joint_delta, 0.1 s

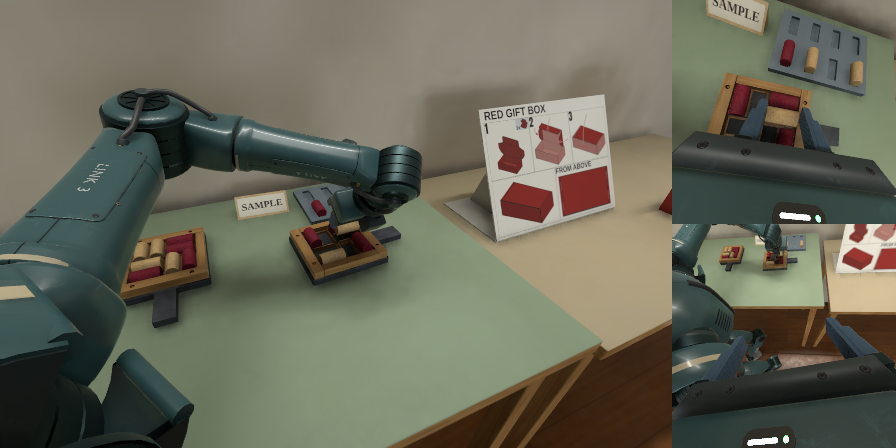R joints 31 89 34 116 -36 95 -15, 249 -283 1215, 35 70 -62, 92 -37 10, 110. L joints 104 44 -110 103 -121 98 116, 533 320 918, 36 59 -73, 85 -52 0, 45. Torso joints 301. Base. Head 34 34. Camera 102 50 1248, 68 47 -56, 57 -82 0

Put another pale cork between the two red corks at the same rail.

R500499500500500500501500 L490502489500488484505494 B500500500
